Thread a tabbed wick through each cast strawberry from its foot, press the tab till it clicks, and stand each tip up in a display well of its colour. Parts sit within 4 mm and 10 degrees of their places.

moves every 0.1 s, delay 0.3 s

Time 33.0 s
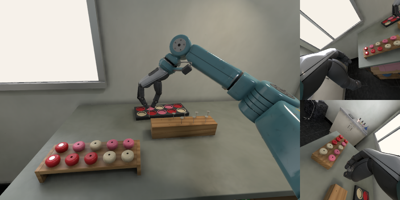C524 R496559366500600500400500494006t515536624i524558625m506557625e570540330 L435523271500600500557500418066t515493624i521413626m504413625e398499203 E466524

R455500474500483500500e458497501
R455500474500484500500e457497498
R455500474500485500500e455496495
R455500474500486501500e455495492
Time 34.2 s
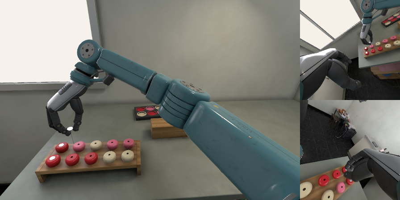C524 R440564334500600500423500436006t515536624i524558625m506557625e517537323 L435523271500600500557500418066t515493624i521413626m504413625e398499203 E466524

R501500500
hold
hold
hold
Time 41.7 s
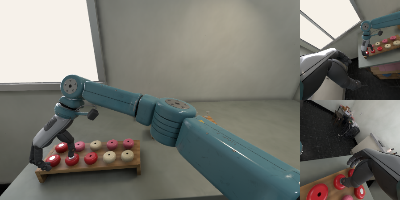C524 R432584327502600502424503435045t515517625i524577625m507577625e512547321 L435523271500600500557500418066t515493624i521413626m504413625e398499203 E466524

R526465517499507501500t499498499
R536478524499508500500e536490516
R541489527500509500500
R543497529500510500500
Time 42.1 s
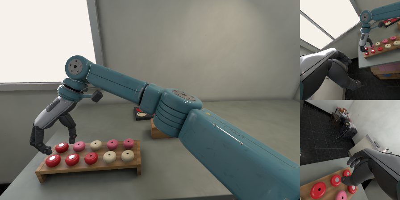C524 R436570330500600501422500438043t516518625i524577625m507577625e515541322 L435523271500600500557500418066t515493624i521413626m504413625e398499203 E466524

R544499529500511500500
R544500529499512500500
R544500529499513500500e543501505
R544500529500514499500
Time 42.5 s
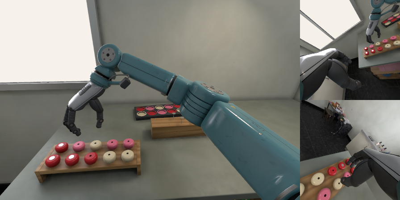C524 R454565342500600501414500450045t516517624i524577625m507577625e532539329 L435523271500600500557500418066t515493624i521413626m504413625e398499203 E466524

R544499529500514499500
R543500529500514500500
R543500529500515500500
R544499529500514500500
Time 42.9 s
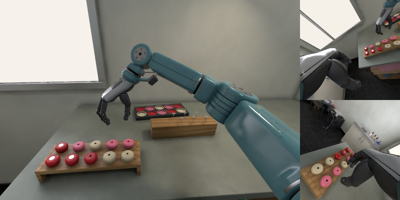C524 R473565354500600500405500468045t516517624i524577625m507577625e550541332 L435523271500600500557500418066t515493624i521413626m504413625e398499203 E466524

R544499529500513500500e528498495
R544500529500513500500e525497495
R544499529500512499500e519498495
R544499529500510499500e513500496
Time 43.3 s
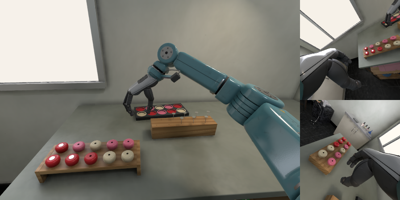C524 R492565367500600500401500489045t516517624i524577625m507577625e565542332 L435523271500600500557500418066t515493624i521413626m504413625e398499203 E466524

R543500529500509500500e511498496
R542504528500508500500
R538506525501507499500
R528510518501505499500
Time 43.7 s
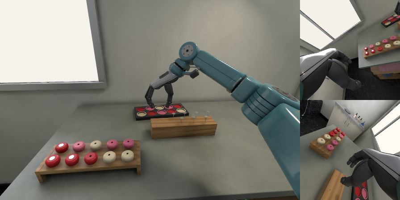C524 R511565380500600500400500506045t516517624i524577625m507577625e573542330 L435523271500600500557500418066t515493624i521413626m504413625e398499203 E466524

R516512511500503500500
R507509505
hold
R500500500
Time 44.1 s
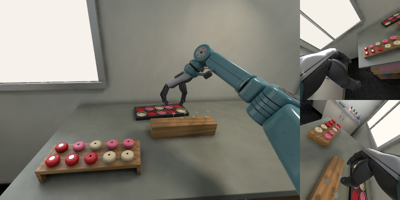C524 R525568390500600500401500515045t516517624i524577625m506577625e576542329 L435523271500600500557500418066t515493624i521413626m504413625e398499203 E466524

hold
R500501500t500503500i500497500m500497500
R499509501t500509500i500492500m500492500
R499517501t500512500i500488500m500488500
R500523501t500512500i500488500m500488500
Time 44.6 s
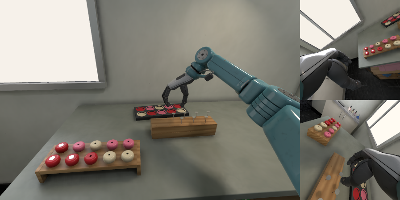C524 R526570391500600500401500515045t516517624i524577625m506577625e577542329 L435523271500600500557500418066t515493624i521413626m504413625e398499203 E466524

R500526500t500511500i500488500m500488500
R500523500t500501500i500499500m500499500
R500517500t500502499i500499499m500499499
R500510500t499503500i500497500m500497500
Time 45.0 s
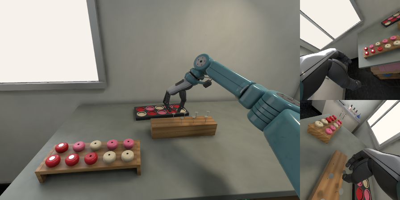C524 R526577391500600500401500516020t516529625i524564625m507564625e578545328 L435523271500600500557500418066t515493624i521413626m504413625e398499203 E466524

R500505500t500503500i500497500m500497500
R500502500t500502500
R500501500t500502500i500498500m500498500
Rt500502500
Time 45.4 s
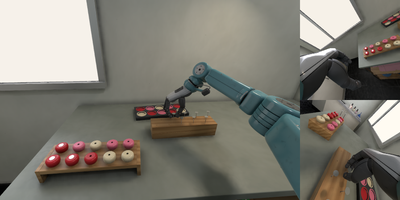C524 R526584391500600500401500515012t515533624i524560625m507560625e579549328 L435523271500600500557500418066t515493624i521413626m504413625e398499203 E466524

hold
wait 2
R500493500
R500485500
R500476500
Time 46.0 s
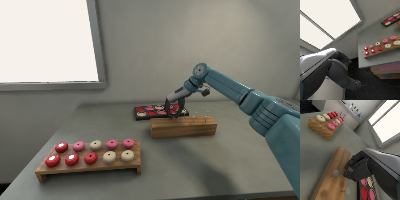C524 R526584391500600500401500515006t515536624i524557625m507558625e579549328 L435523271500600500557500418066t515493624i521413626m504413625e398499203 E466524

R500470500e494484502
R499466500
R498465499
R490468492500497499500
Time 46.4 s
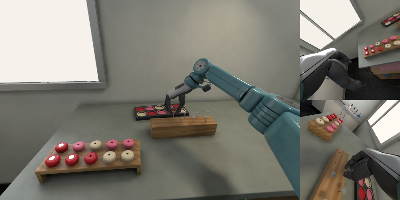C524 R526578391500600500401500516006t515536624i524557625m507558625e578547328 L435523271500600500557500418066t515493624i521413626m504413625e398499203 E466524

R480473485500494499500
R470483477500492500500
R463495471500490500500
R460501469500489500500e496502501
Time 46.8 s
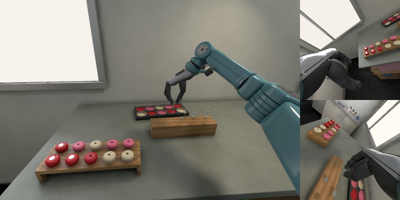C524 R524564390500600500401500514006t515536624i524557625m507558625e574539329 L435523271500600500557500418066t515493624i521413626m504413625e398499203 E466524

R459501469500487501500e492500502
R459499468500485501500
R459500469499485500500
R459500469499484500500
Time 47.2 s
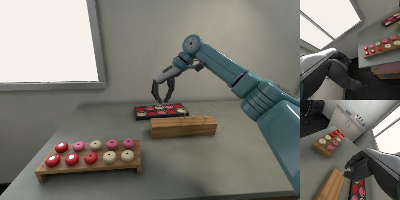C524 R509560378501600500400501500006t515536624i524557625m507558625e572539330 L435523271500600500557500418066t515493624i521413626m504413625e398499203 E466524

R460501469500483500500
R460501468500483500500
R459500468500483500500e470497501
R459500469500484500500e467495500
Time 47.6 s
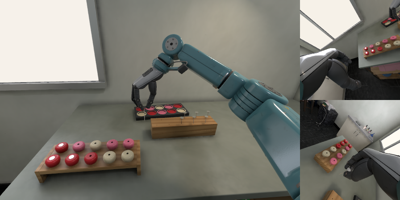C524 R492559364501600500403501477006t515536624i524557625m507558625e564539331 L435523271500600500557500418066t515493624i521413626m504413625e398499203 E466524

R459500469499486500500e466496498
R460501469499488500500
R461502470500489501500
R465511473500490501500
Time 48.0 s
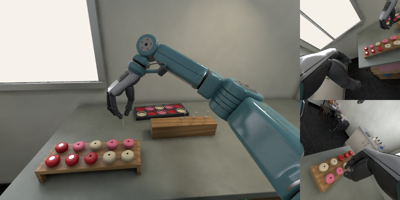C524 R474559350501600501412501453006t515536624i524557625m507558625e550538332 L435523271500600500557500418066t515493624i521413626m504413625e398499203 E466524

R471520478500492500500
R483523487500495500500
R493521495500497500500
R499513499
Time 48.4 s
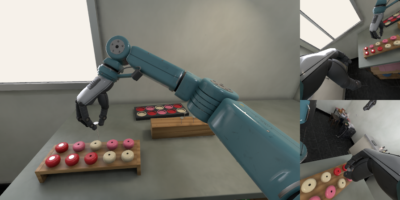C524 R458562337500600500421500439006t515536624i524557625m507558625e536539330 L435523271500600500557500418066t515493624i521413626m504413625e398499203 E466524

hold
hold
hold
hold
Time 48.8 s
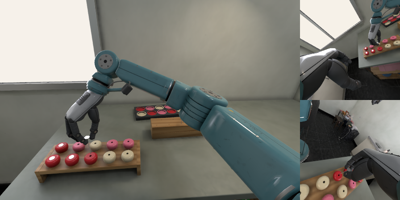C524 R453570333501600500424501434006t515536624i524557625m507558625e532543330 L435523271500600500557500418066t515493624i521413626m504413625e398499203 E466524

R498500502
R496500503500500501500
hold
R499502501
R500506500
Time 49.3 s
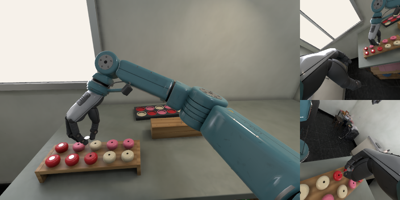C524 R453570334501600500424501435006t515536624i524557625m507558625e532543330 L435523271500600500557500418066t515493624i521413626m504413625e398499203 E466524

R500510500
R500513500e504504501
R501516500e506506501
R501519499e505509502
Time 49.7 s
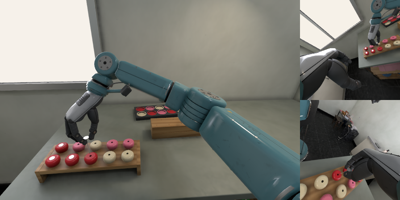C524 R452571334500600500424500435006t515536624i524557625m507558625e531544329 L435523271500600500557500418066t515493624i521413626m504413625e398499203 E466524

R501521499
R500519500
R501515500
R501508499
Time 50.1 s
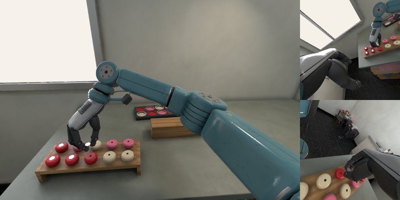C524 R452578334500600500424500435006t515536624i524557625m507558625e533546330 L435523271500600500557500418066t515493624i521413626m504413625e398499203 E466524

hold
hold
R500499500t500497500i500503500m500503500
R499498500t500492500i500509500m500509500
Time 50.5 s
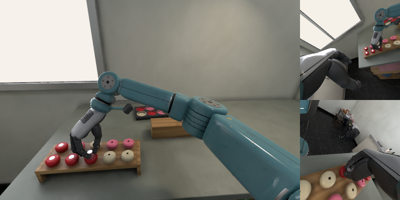C524 R453584333500600500424500435006t515536624i524557625m507558625e534550330 L435523271500600500557500418066t515493624i521413626m504413625e398499203 E466524

R497497498t500486500i500514500m500514500
R494497495t500483500i500516500m500516500
R491499492
R488500490
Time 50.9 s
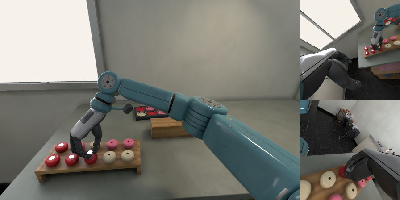C524 R453584333500600500424500435012t515533624i524560625m507561625e534550330 L435523271500600500557500418066t515493624i521413626m504413625e398499203 E466524

R488501490
R490502492
R495505496
R498509499
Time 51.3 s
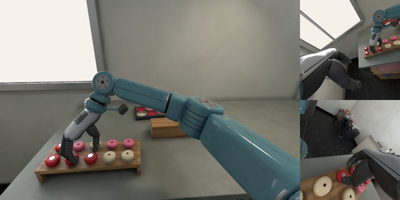C524 R449583330500600500424500435043t515517624i524576625m507576625e531549330 L435523271500600500557500418066t515493624i521413626m504413625e398499203 E466524

R500516500
R500523500t500501500
R501524501t500502500
Rt501504501
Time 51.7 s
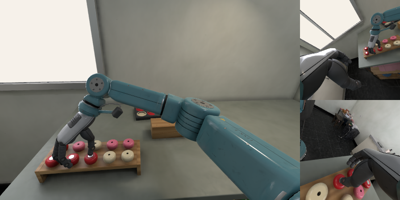C524 R446584328500600500424500435046t515516624i524576625m507577625e529550329 L435523271500600500557500418066t515493624i521413626m504413625e398499203 E466524

hold
R501523502t501505501
R501521502t501506501
R501510502t502506501e505504501
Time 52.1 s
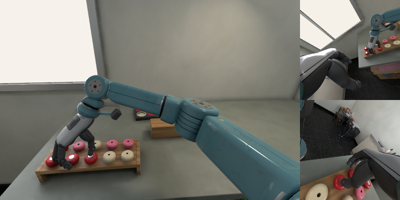C524 R446585328501600503424502435047t514514623i524576625m507577625e528550330 L435523271500600500557500418066t515493624i521413626m504413625e398499204 E466524

R501496502t502507501e505497501
R502479503t502506501
R506464503498502503500t501503500
R516459508499505501500t499498500
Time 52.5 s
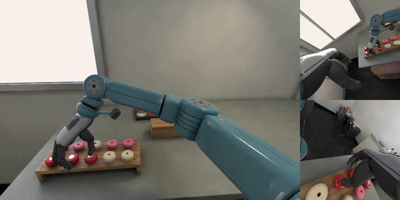C524 R446585328502600503424504435046t514515624i524576625m507577625e528549329 L435523271500600500557500418066t515493624i521413626m504413625e398499204 E466524

R526464515499507500500t499496500
R536478522499509500500
R543490526500510501500e544497507
R545497527500512500500e546499505
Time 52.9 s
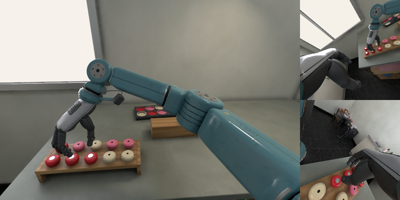C524 R451570331500600500421501438042t516519625i524576625m507577625e534542330 L435523271500600500557500418066t515493624i521413626m504413625e398499203 E466524

R545499527500513500500e544501502
R545499527500514500500e543503499
R545499527500515500500e540502497
R545500527499516499500e539502494
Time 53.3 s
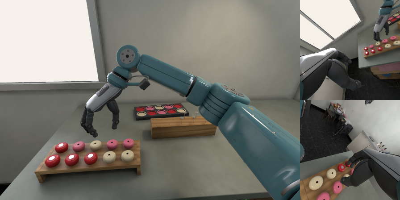C524 R469566342500600500412500452044t515517625i524576625m507577625e553542332 L435523271500600500557500418066t515493624i521413626m504413625e398499203 E466524

R545500527500516499500e536501493
R545500527500516500500e534501492
R545499527500515500500e532501490
R545499527500514500500
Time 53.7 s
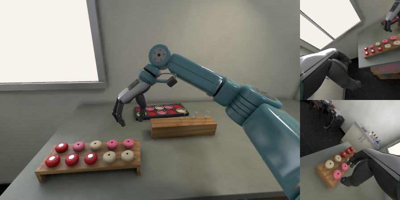C524 R486566353500600500404500471044t515517625i524576625m507577625e566543331 L435523271500600500557500418066t515493624i521413626m504413625e398499203 E466524

R545499526500514500500
R545500526500512499500
R545500527500511499500
R543503526500509500500
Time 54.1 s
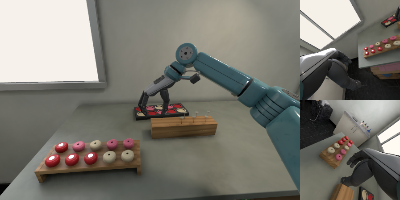C524 R506565364499600500400499493044t515517625i524576625m507577625e580543327 L435523271500600500557500418066t515493624i521413626m504413625e398499203 E466524

R539506524500508500500
R529511517500505499500
R517513510500503499500
R507508505
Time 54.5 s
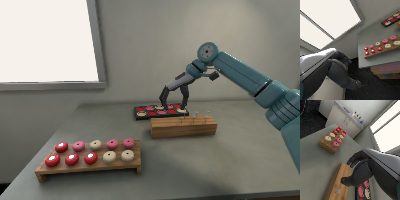C524 R525565376499600500401499510044t515517625i524576625m507577625e588544324 L435523271500600500557500418066t515493624i521413626m504413625e398499203 E466524

R502503501
hold
hold
R499508501t500504499i500497500m500497500e503500497
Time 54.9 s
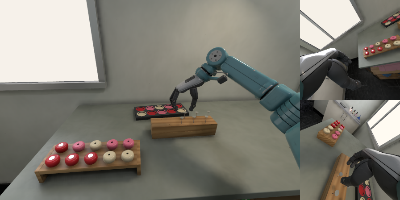C524 R534569381500600500401500516044t515517625i524576625m507577625e590545323 L435523271500600500557500418066t515493624i521413626m504413625e398499203 E466524

R499517501t500510499i500491500m500492500
R500524500t500513500i500488500m500488500
R500526500t500511500i500488500m500488500
R499523500t500510500i500489500m500488500
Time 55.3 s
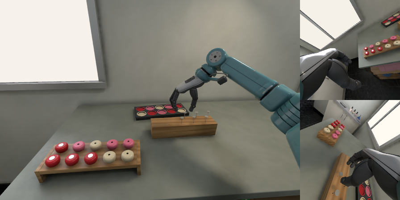C524 R533571382500600500401500515043t515517625i524576625m507576625e590545323 L435523271500600500557500418066t515493624i521413626m504413625e398499203 E466524

R499517500t500504500i500494500m500495500
R500510500t500503500i500496500m500495500
R500505500t500500499m500499500
Rt500502499i499498499m500498499
